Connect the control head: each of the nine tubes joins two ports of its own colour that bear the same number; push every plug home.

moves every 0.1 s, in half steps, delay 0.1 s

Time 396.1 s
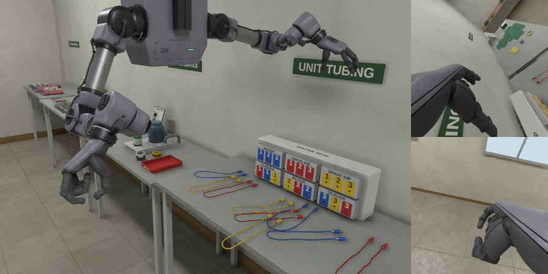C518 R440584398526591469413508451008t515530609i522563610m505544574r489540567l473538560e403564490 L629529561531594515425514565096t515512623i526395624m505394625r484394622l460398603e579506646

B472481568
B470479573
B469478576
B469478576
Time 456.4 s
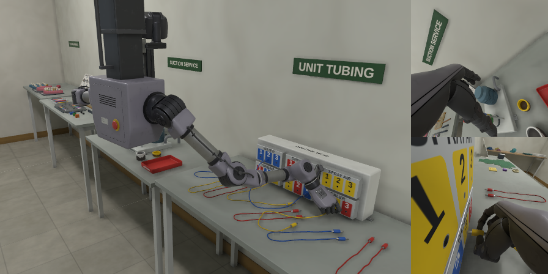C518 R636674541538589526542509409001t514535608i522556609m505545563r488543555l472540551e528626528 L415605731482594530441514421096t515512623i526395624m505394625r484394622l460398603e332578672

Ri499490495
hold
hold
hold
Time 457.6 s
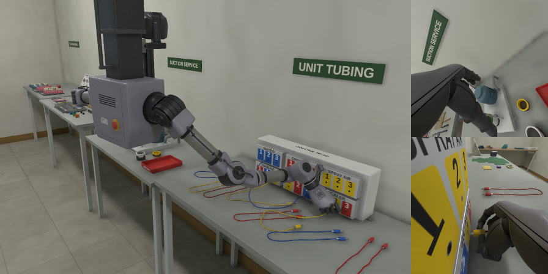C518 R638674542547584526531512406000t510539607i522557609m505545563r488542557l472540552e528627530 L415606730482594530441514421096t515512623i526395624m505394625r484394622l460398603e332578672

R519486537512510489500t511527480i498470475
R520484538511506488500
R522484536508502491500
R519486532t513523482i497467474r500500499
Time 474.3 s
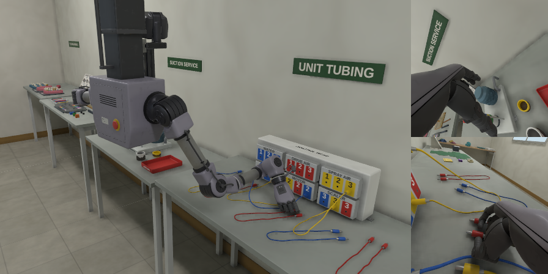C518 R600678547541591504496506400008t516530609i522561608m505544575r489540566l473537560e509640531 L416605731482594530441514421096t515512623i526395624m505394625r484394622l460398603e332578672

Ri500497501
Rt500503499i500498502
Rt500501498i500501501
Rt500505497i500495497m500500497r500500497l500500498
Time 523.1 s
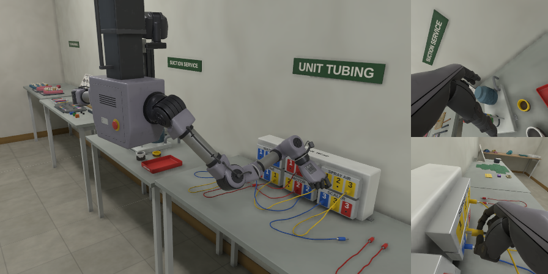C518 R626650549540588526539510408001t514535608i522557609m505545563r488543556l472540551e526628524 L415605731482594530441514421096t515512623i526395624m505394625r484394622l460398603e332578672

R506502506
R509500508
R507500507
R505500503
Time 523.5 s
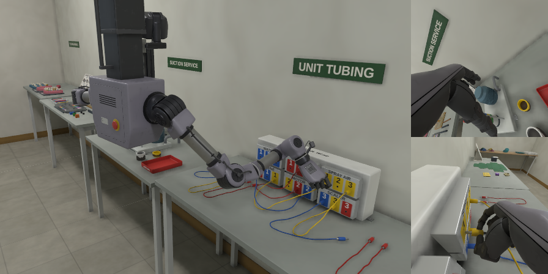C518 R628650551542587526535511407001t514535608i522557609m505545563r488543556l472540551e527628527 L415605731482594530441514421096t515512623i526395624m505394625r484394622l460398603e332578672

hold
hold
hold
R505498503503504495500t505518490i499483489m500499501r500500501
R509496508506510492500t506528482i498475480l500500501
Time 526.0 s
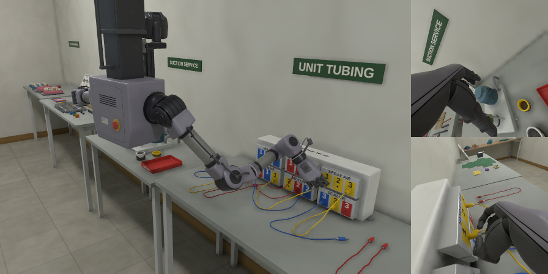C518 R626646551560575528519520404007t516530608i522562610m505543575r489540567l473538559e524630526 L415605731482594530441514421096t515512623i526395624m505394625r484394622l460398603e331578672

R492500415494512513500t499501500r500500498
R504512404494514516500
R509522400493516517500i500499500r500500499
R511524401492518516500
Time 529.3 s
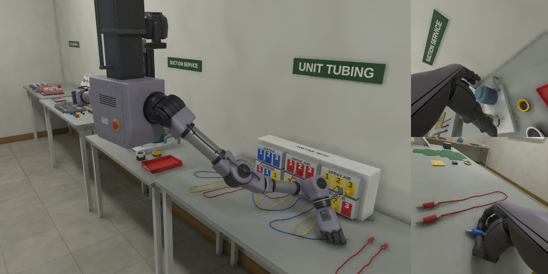C518 R629680498540591501486508401003t516532608i522558610m505543574r489540566l473538559e532621518 L416605731482594530441514421096t515512623i526395624m505394625r484394622l460398603e332578672

R497498501t501508497i500493496m500500497r500500497
R487476498t501505499i500495499m500500497r500500497l500500498
R476450493500496500500t501503500i500496499m500500497l500500498
R474432485499482497500t501504499m500500497r500500497l500500498
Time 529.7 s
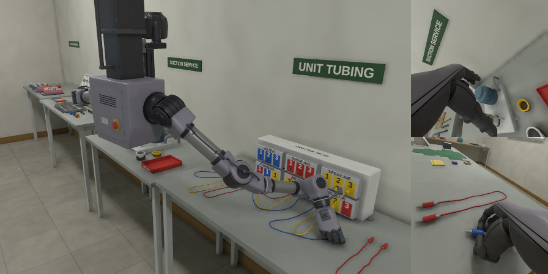C518 R628679498540591502486508401001t515534607i522557609m505543571r489540562l473538556e531622515 L416605731482594530441514421096t515512623i526395624m505394625r484394622l460398603e332578672

R479428481501470496500t501506498i499494497m500500497r500501497l500501498
R482426481501464498500t501507497i499493496m500500497l500501498
R482428488501462498500t502508497m500500497r500501497l500501498
R477440509501468498500t502509496i499492495m500500497r500501498l500501498
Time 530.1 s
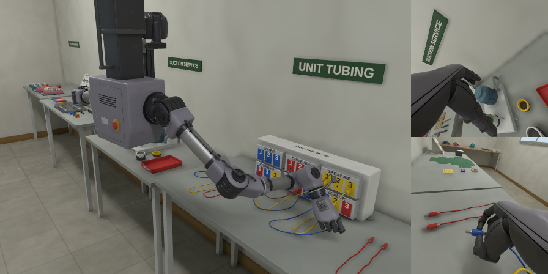C518 R623665495542590508503508400001t515533608i522556609m505543567r488541558l473538553e524616490 L415605731482594530441514421096t515512623i526395624m505394625r484394622l460398603e332578672

R469458528502478501500t502510496i499491495
R469470535502484501500m500501498r500501499l500501499
R478482529502488501500t502511495i499490494r500501499l500501499e544348481
R490494515e533402501
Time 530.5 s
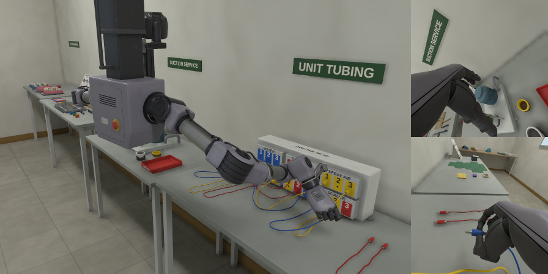C518 R618655499541590515521507402001t515534608i522556609m505544564r488542556l472539551e526590472 L415605731482594530441514421096t515512623i526395624m505394625r484394622l460398603e332578672

Re516464506
Rt503509496i499491495m500501499
R500500500501500503500t503505498i499494497
Rt503504499i500495498
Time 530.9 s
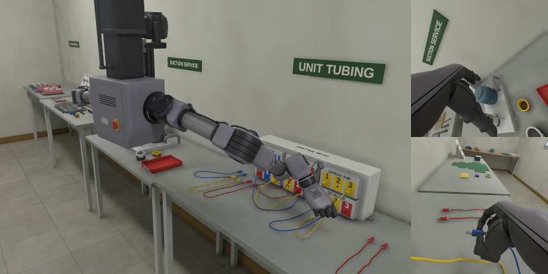C518 R616655501540590517523508403001t514535607i522556609m505545563r488543556l472540551e530578472 L415605731482594530441514421096t515512623i526395624m505394625r484394622l460398603e332578672

hold
hold
Rm500500501
hold
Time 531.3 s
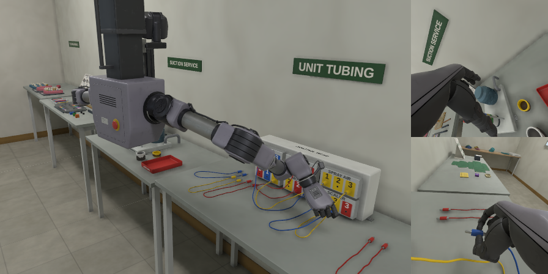C518 R616655501539590517523508403002t515533608i522556610m505545562r488543556l472540551e530577472 L415605731482594530441514421096t515512623i526395624m505394625r484394622l460398603e332578672

hold
R507488522500492500500e478568497
R513476542501484498500e474602502
R514468569501478498500t502506498e479610520
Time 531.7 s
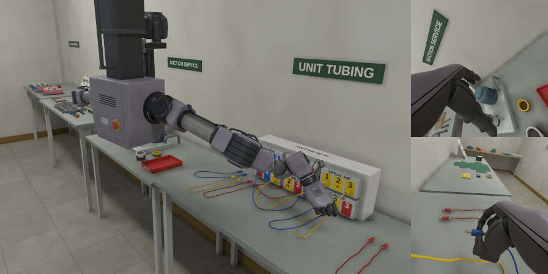C518 R617653503538590519526509404002t515533608i522556610m505545563r488543556l472540551e529581472 L416605730482594530441514421096t515512623i526395624m505394625r484394622l460398603e332578672

R517458586499474497500
R504464602501476498500t502507497i500494496
R481474608501484498500i499492496
R459488607501492498500t501509496i499491495
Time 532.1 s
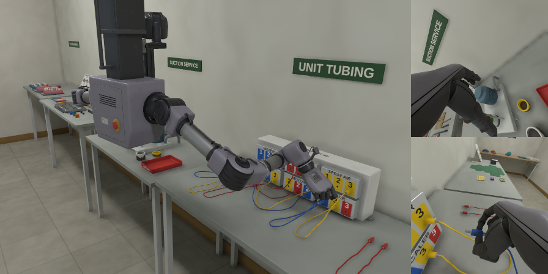C518 R619646521535590525542509409002t516534608i522556610m505545563r488543556l472540551e526603479 L416605731482594530441514421096t515512623i526395624m505394625r484394622l460398603e332578672

R450494604t502510496
R445498603t502511495i499490494
R445500603t503511495
R444500605501500498500
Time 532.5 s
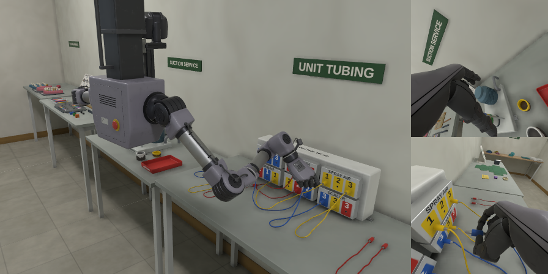C518 R608644543536590526544509410001t515534608i522556610m505545563r488543556l472540551e522624499 L415605731482594530441514421096t515512623i526395624m505394625r484394622l460398603e332578672

R444498605
R446500601
R446500601
R447504597
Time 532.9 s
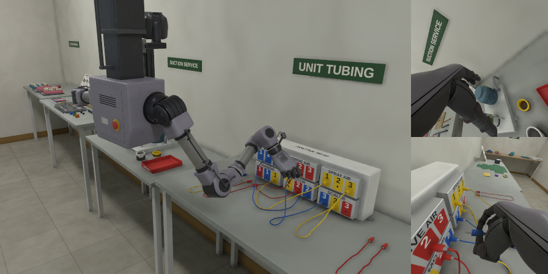C518 R597644564536589527544509411001t515534608i522556610m505545563r488543556l472540551e513638527 L415605731482594530441514421096t515512623i526395624m505394625r484394622l460398603e332578672

R448508595501500498500t503509496i499491495m500500499
R450512592t503508497i500492496
R451510590t502505498i499495497
R455512592
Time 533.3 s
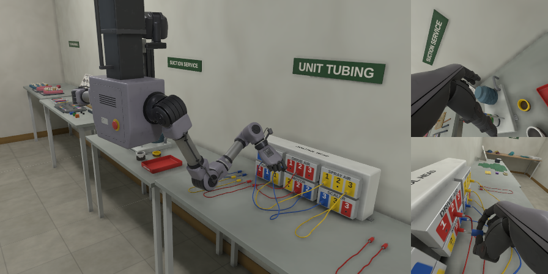C518 R586645584537589527544509410001t515534608i522556610m505545562r488543556l472540551e501642551 L415605731482594530441514421096t515512623i526395624m505394625r484394622l460398603e332578672

R459516590501500498500t502505498
R479520575m500500501
R506522555
R523516527
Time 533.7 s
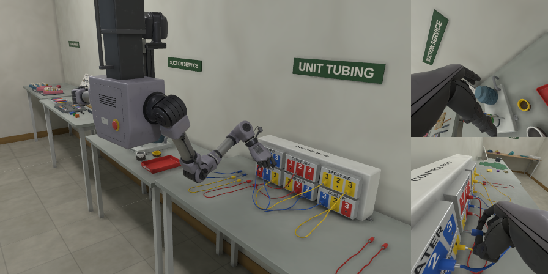C518 R580649601537589527544509410002t515534608i522556610m505545563r488543556l472540551e491640567 L415605731482594530441514421096t515512623i526395624m505394625r484394622l460398603e332578672

R517506511
R505502503
R499502502
hold
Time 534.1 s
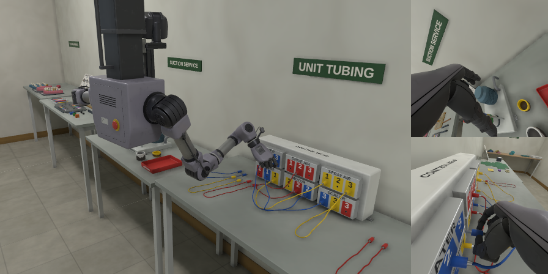C518 R583650603538589527544509410002t516534608i522556610m505545563r488543556l472540551e493638569 L415605731482594530441514421096t515512623i526395624m505394625r484394622l460398603e332578672

hold
hold
R503498502500502500500
R507498507
R511498509500502500500
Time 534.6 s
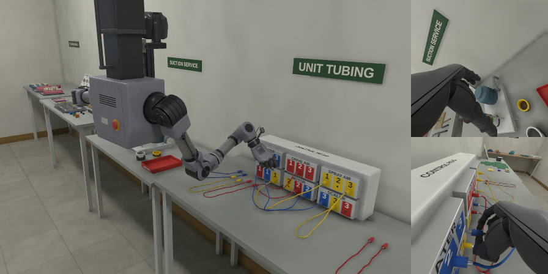C518 R583650604538589527543509410002t516534608i522556610m505545563r488543556l472540551e493638569 L415605731482594530441514421096t515512623i526395624m505394625r484394622l460398603e332578672

R511498509
R508500506
hold
hold
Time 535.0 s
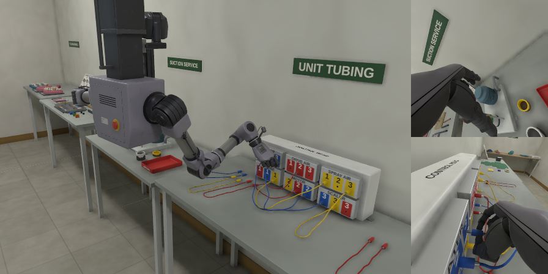C518 R585650605538589527542509410002t516534608i522557610m505545563r488543556l472540551e495636570 L415605731482594530441514421096t515512623i526395624m505394625r484394622l460398603e332578672

hold
hold
hold
R506498506503506495500t502509496i499491495m500499501r500500501l500500501
R508496510507510493500t503514493i499486492
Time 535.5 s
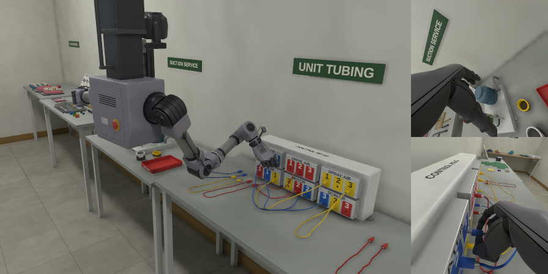C518 R585650605538588527542509410002t515534608i522556610m505545563r488543556l472540551e495636571 L415605731482594530441514421096t515512623i526395624m505394625r484394622l460398603e332578672

R510492517509516489500t504517491i499484489
R512490522511518488500t505520489i498481487m500500499
R514490526512518486500t506522487i498479484l500500499
R517488528512514489500t506525485i498475481r500500499
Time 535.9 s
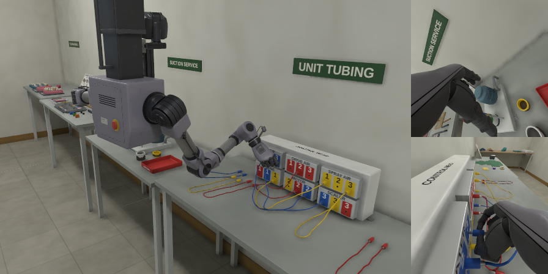C518 R586649607546585527534511407000t513535607i522556610m505544564r488543557l472540552e495635572 L415606730482594530441514421096t515512623i526395624m505394625r484394622l460398603e332578672

R518486531512510489500t508527482i498473477
R521486533512508489500t510529480i498470474
R523486534508504491500t511527480i498469472
R525486534t512525482
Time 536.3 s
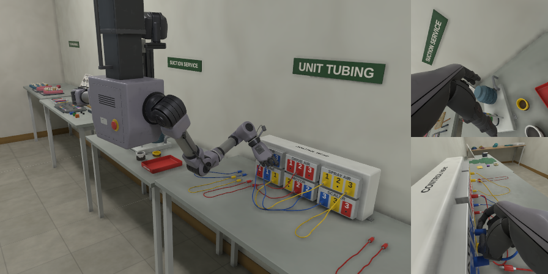C518 R588649609554579528526516405000t509541606i522560611m505544563r488543556l472540551e495634574 L415606730482594530441514421096t515512623i526395624m505394625r484394622l460398603e332578672

R525486531
hold
hold
hold
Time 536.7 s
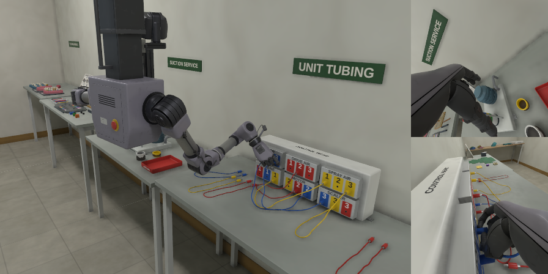C518 R589649610555578528525516404000t507544605i522562611m505545563r488543556l472540551e496633575 L415606730482594530441514421096t515512623i526395624m505394625r484394622l460398603e332578672

hold
R508494510t512519485i497468476r500499500l500500501
R501500498t508507495i498478487m500499504r500498504l500499504
R496500492t505492501i500496497m500497507r500498507l501497506
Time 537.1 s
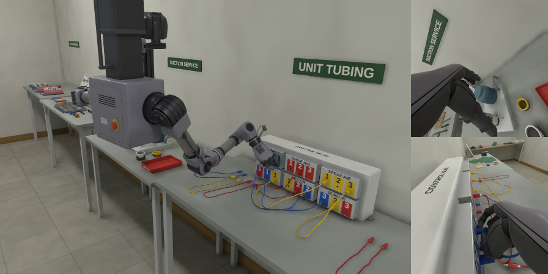C518 R589649610556578529525517405000t507544606i522562611m505545563r488543556l472540551e496634575 L415606730482594530441514421096t515512623i526395624m505394625r484394622l460398603e332578672

R491498489t505493502i500496499m500499510r500500507l500499505
R477486484t506491502i500501499r500499507l500499505
R463476475t507489502i500504499m500501505r500499506
R457472471496496507500t504493501r500499503
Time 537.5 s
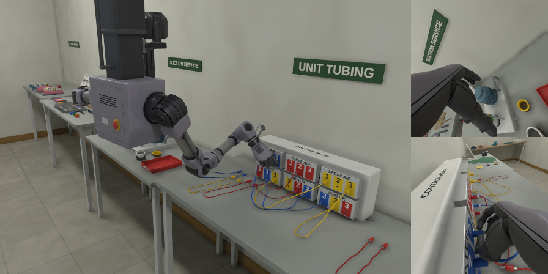C518 R586647607556577530526517405002t513534608i522560610m505543573r489541565l473538558e493636572 L416605731482594530441514421096t515512623i526395624m505394625r484394622l460398603e332578672

R460474470489492512500t501497500r500499500
R468480476485490519500r500500499
R480492484482488519500
R488498489483488518500
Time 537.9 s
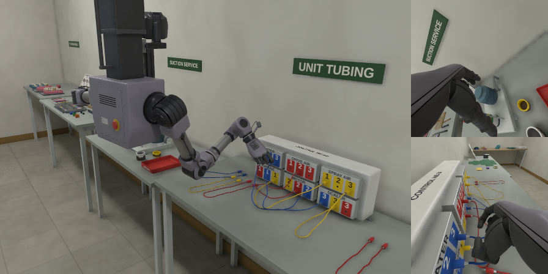C518 R578643602547584526530513406009t516529608i522563609m505543574r489540566l473538559e489638571 L415605731482594530441514421096t515512623i526395624m505394625r484394622l460398603e332578672

R491500492487490515500
R496500495493496510500
hold
R500500500
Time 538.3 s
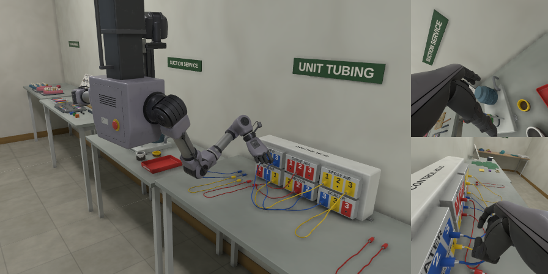C518 R576643600538590522534509406009t516529608i522563609m505543574r489540566l473538559e491637572 L416605731482594530441514421096t515512623i526395624m505394625r484394622l460398603e332578672

hold
B500499500
B499492499
B497479499
B495463499
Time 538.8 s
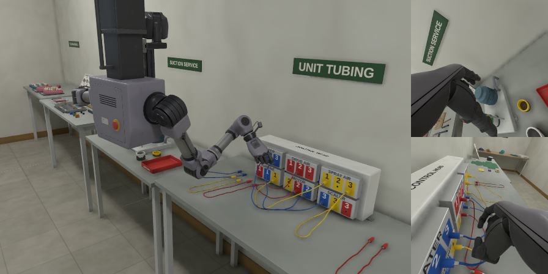C518 R577643599537590522534509406009t516529608i522563609m505543574r489540566l473538559e492637571 L416605730482594530441514421096t515512623i526395624m505394625r484394622l460398603e332578672

B494450500
B493441499
B492438499
B493442499
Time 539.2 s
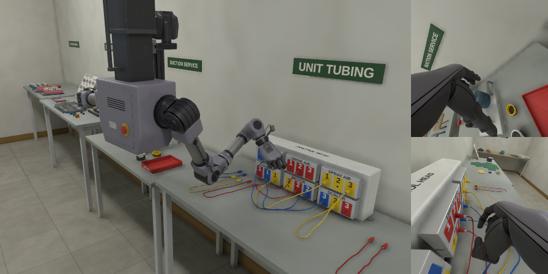C518 R591643582538590522534509406009t516529608i522563609m505543574r489540566l473538559e504637556 L431605713482594530440514421096t515512623i526395624m505394625r484394622l460398603e344578657

B494449500
B495459500
B497474499
hold
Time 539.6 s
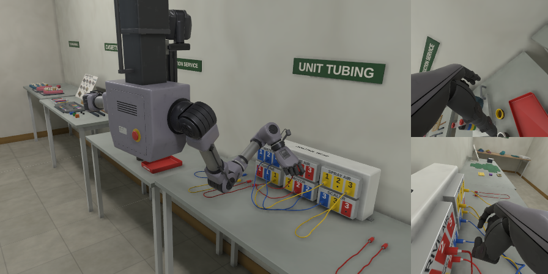C518 R604642565538590522534509406009t516529608i522564609m505543574r489540566l473538559e518637539 L444606697482594530440514421096t515512623i526395624m505394625r484394622l460398603e358578640

hold
hold
hold
hold
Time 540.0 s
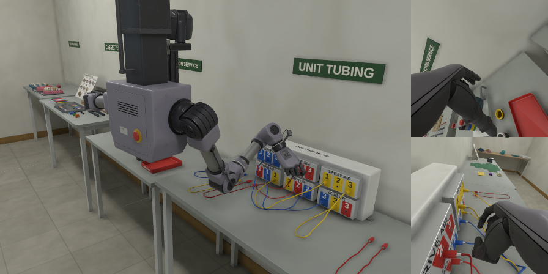C518 R604643565538590522534509406009t516529608i522564609m505543574r489540566l473538559e519637537 L444605697482594530440514421096t515512623i526395624m505394625r484394622l460398603e360578639

hold
hold
hold
hold
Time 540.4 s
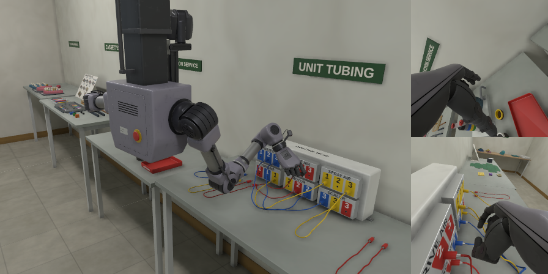C518 R604643565538590522534509406009t516529608i522564609m505543574r489540566l473538559e519637537 L444605697482594530440514421096t515512623i526395624m505394625r484394622l460398603e360578639

R516500480500498500500
R533502455500496500500
R551502431499494502500
R559502419499494502500
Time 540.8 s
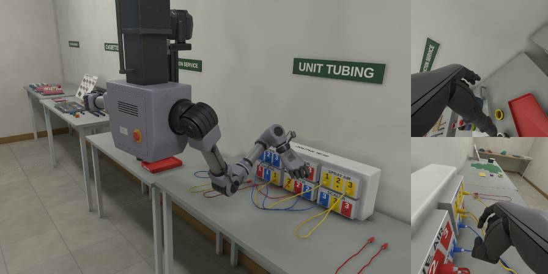C518 R608643559537590523535509407009t516529608i522564609m505543574r489540566l473538559e522638533 L444605697482594530440514421096t515512623i526395624m505394625r484394622l460398603e360578639

R564502415500492500500
R563502417500492500500
R562502414497492501500
R564502413497494501500
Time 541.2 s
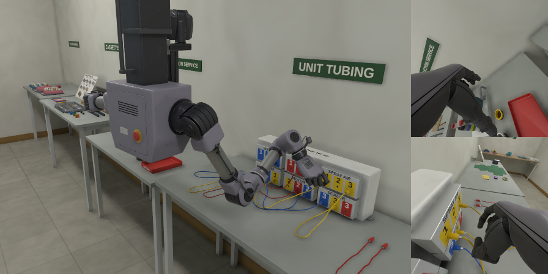C518 R621644542535590524540509409009t516529608i522564609m505543574r489540566l473538559e534639516 L444605696482594530440514421096t515512623i526395624m505394625r484394622l460398603e360579639

R565504414500494500500
R563508417500492500500
R560520418500492500500
R558536421499494502500
